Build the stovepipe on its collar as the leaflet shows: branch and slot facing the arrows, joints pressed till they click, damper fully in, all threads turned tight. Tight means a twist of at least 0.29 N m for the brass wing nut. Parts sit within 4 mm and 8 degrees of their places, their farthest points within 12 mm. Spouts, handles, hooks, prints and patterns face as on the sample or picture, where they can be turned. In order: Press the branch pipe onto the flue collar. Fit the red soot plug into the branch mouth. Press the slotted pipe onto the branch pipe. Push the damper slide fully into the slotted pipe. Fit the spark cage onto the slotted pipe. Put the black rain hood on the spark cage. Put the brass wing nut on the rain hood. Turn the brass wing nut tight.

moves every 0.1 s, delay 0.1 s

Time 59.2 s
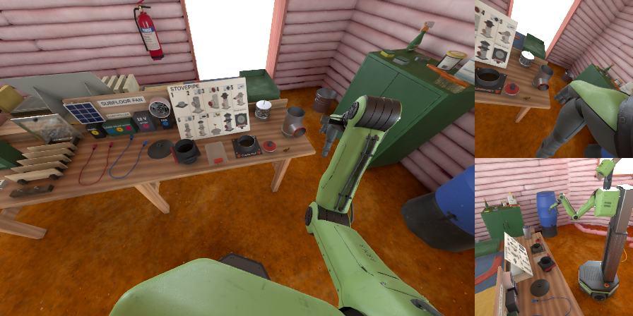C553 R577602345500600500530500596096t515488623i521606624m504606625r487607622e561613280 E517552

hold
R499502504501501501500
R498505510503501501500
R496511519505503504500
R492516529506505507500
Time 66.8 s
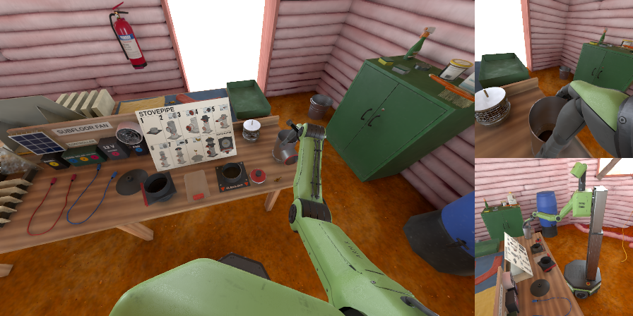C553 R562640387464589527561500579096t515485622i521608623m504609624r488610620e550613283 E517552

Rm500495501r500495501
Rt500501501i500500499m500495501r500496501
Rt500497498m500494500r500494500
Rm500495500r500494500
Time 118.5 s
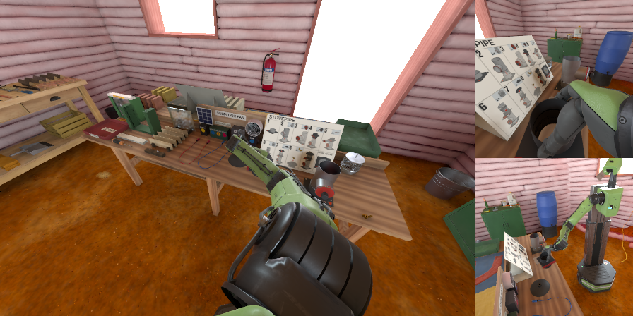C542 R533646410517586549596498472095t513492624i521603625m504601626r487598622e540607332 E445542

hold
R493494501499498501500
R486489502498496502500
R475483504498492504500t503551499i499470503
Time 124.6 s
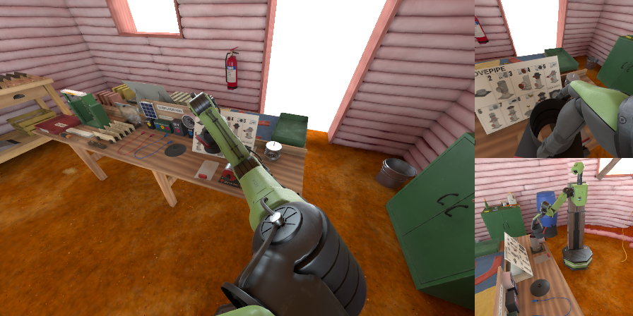C542 R473605413463588530584519550095t514491624i521602625m504601626r487597622e511598339 E445542

R499497498 B484501425
B485501432
R499497498 B487501439
R499497498500500500500 B488501447
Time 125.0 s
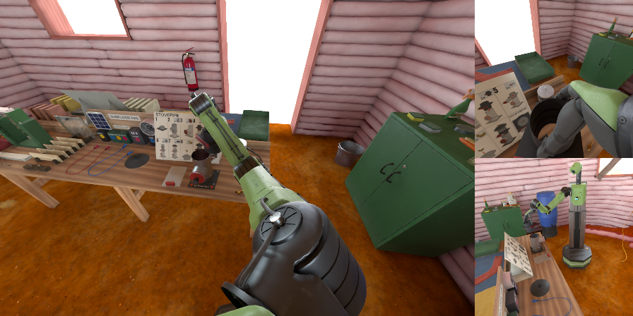C542 R472605413463588530584519550095t514491624i521602625m504601626r487597622e511598339 E445542

B490501456
B492500465
R498498498 B494500474
B496500484
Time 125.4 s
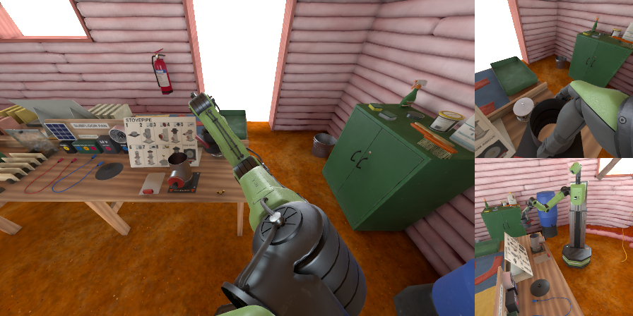C542 R472605413463588530584519550095t514491624i521602625m504601626r487597622e509598339 E445542

R498498498 B498500493
R498497499500500500500
hold
hold
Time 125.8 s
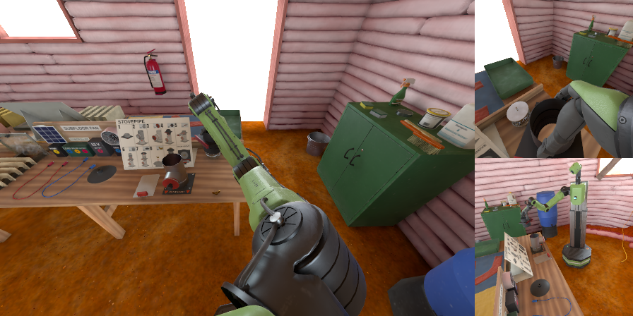C542 R472605413462588530584519551095t514491624i521602625m504601626r487597622e511598339 E445542

hold
hold
Rt503549500i499472503m500478499 E502500
E517497
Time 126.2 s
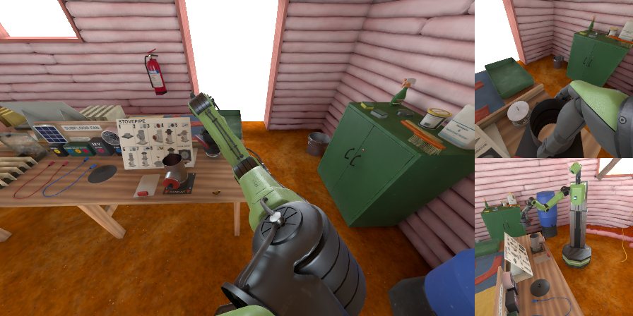C542 R472605413462588530584519550095t514491624i521602625m504601626r487597622e511598339 E445542

E545492
E575486
E595482
E595481
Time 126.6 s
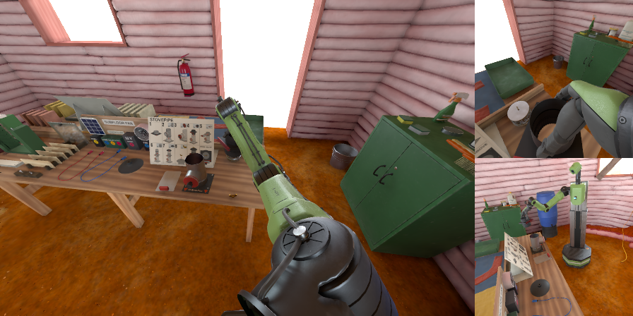C540 R519606414471588538594519528095t515491624i520602625m504601626r487597622e538599333 E460539

R500497499 E573486
hold
hold
hold
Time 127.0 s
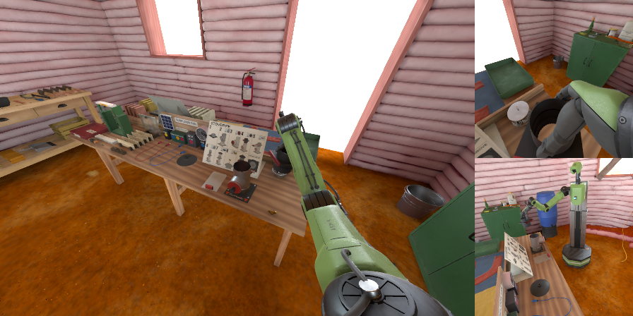C537 R564607404481588544598519504095t515491624i520602625m504601626r487597622e563600320 E474536

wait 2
Rt501549500r502492501
hold
R496498500500498500500
R490498502500495500500
R480498506500490500500
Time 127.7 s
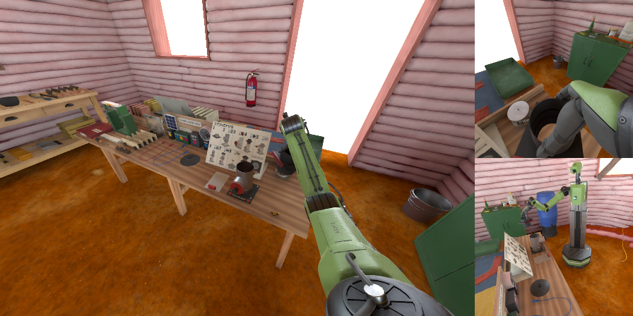C537 R564607404481588544598519505095t514491624i520602625m504601626r488597622e563600320 E474536

R469498510501485499500
R459498513501480499500
R452497514502477498500
R449496515503475497500
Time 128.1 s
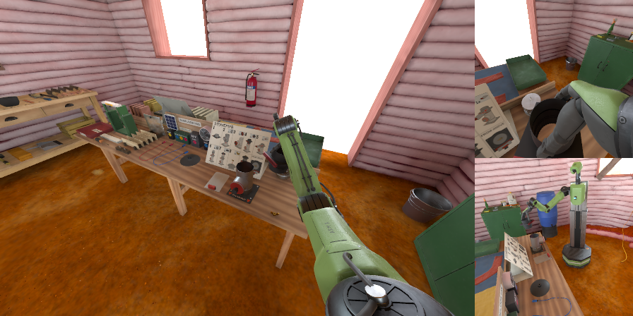C537 R550607408472588539594517529095t514491624i521602625m504601626r488597622e554602321 E474536

R448496514504475497500
R447496513504475497500
R447496512505476496500
R450497511506478496500
